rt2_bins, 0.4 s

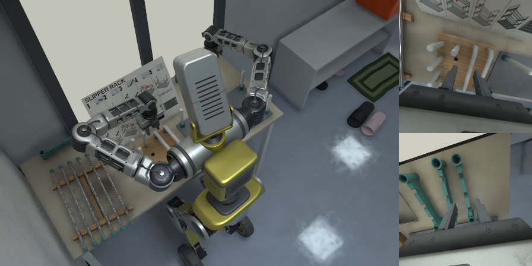R 513 -408 110, 0 0 -100, -6 -100 0, 41. L 340 71 178, 0 -1 -100, -3 -100 1, 38. Base. Camera -480 482 1573, 41 -34 -85, -64 -77 0

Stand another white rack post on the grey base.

0 128 128 128 128 128 128 161 148 151 126 128 128 128 168 128 128 128
